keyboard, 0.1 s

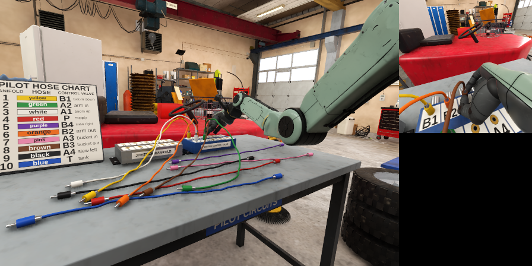R 33 181 988, -62 78 3, 4 -1 100, 2, tips 24 40 129, 24 69 131, 8 54 75, -13 52 67. Camera 1100, 1 18 98, 100 -4 0

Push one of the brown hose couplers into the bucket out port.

> f2 x2
